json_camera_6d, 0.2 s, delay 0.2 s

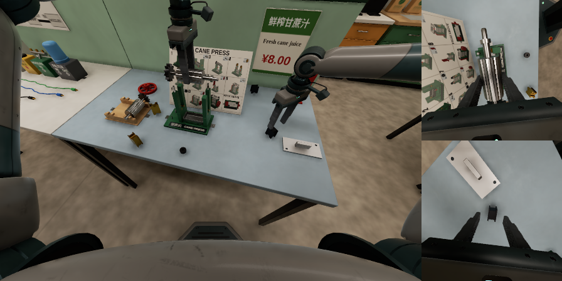R 296 -77 627, 0 60 80, -89 36 -27, 63. L -85 -252 555, 0 61 79, -27 77 -59, 51. Base. Head 0 52. Camera 1378, 0 -60 -80
{"right": {"position": [0.296, -0.077, 0.627], "rotation": [0.450, 0.712, -0.539, -0.893, 0.358, -0.273], "gripper": 0.063}, "left": {"position": [-0.085, -0.252, 0.555], "rotation": [0.964, 0.210, -0.163, -0.266, 0.766, -0.585], "gripper": 0.051}, "base": [0.000, 0.000, 0.000], "head": [-0.001, 0.916]}

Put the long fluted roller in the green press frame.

{"right": {"position": [0.296, -0.077, 0.626], "rotation": [0.450, 0.713, -0.538, -0.893, 0.358, -0.272], "gripper": 0.063}, "left": {"position": [-0.087, -0.244, 0.564], "rotation": [0.965, 0.208, -0.162, -0.263, 0.768, -0.584], "gripper": 0.041}, "base": [0.000, 0.000, 0.000], "head": [-0.001, 0.916]}
